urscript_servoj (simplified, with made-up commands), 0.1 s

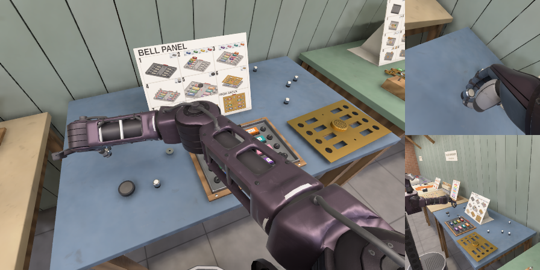R joints 77 -3 -95 68 43 -72 81, 575 128 59, 0 0 -100, 100 0 0, 14, tips 13 25 104, 20 52 105, 5 51 105, -8 34 49, -18 33 45. Torso joints 692. Base. Camera 124 -28 560, 61 -24 -76, -36 -93 0
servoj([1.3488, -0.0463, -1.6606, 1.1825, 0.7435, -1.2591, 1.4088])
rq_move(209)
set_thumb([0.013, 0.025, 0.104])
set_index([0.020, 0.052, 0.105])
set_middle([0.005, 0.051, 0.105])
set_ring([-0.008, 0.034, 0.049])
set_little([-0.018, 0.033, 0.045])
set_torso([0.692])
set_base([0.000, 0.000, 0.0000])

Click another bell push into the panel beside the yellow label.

servoj([1.4450, 0.1423, -1.7684, 1.4757, 0.7964, -1.2675, 1.5393])
rq_move(255)
set_thumb([0.014, 0.039, 0.100])
set_index([0.019, 0.044, 0.103])
set_middle([0.004, 0.045, 0.103])
set_ring([-0.008, 0.035, 0.048])
set_little([-0.018, 0.033, 0.044])
set_base([0.000, 0.000, 0.0001])
